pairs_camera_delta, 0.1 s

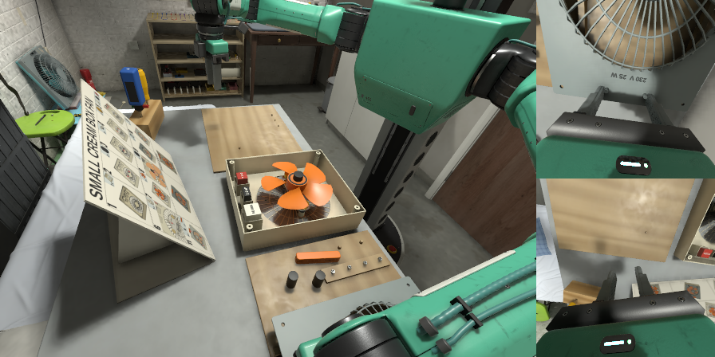R -162 -289 737, -8 74 67, 57 58 -58, 35. L 63 311 326, -8 74 66, 28 65 -70, 77. Base. Camera 1302, 8 -74 -66

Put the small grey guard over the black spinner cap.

R: position x=+0 y=+0 z=+0 | L: position x=+0 y=-34 z=-13 rotation rx=+0.0 ry=+0.0 rz=+0.0 grip=-10 | base forward=+0 left=+0 turn_left=+0.0
